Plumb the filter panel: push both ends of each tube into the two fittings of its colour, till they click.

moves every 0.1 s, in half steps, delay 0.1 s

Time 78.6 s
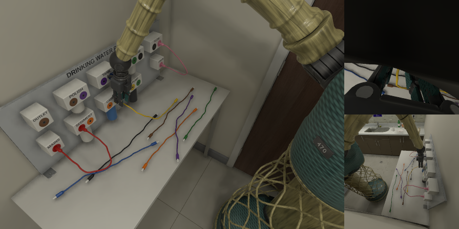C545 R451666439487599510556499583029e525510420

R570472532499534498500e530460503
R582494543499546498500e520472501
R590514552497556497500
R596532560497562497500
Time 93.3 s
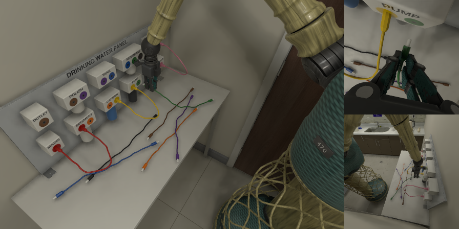C545 R484670467496600502554500584013e542506451

hold
hold
R486500505501500502500
R474502512
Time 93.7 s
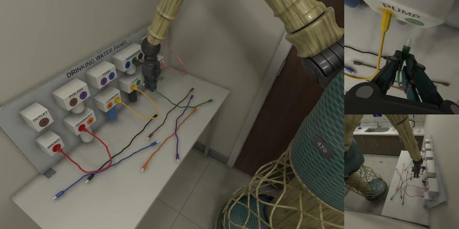C545 R484670467496600503554500584013e542506451

R474502514
R478500515
R482498512
R483498510501500502500
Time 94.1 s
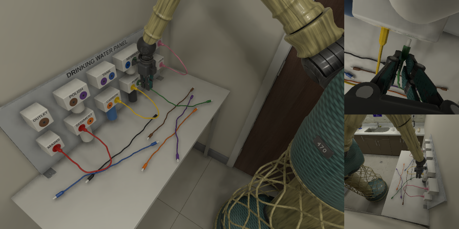C545 R478670471495600503554500584013e540509452

R483500508506500508500
R481500510509500515500
R479498511510500517500
R479496511509500515500
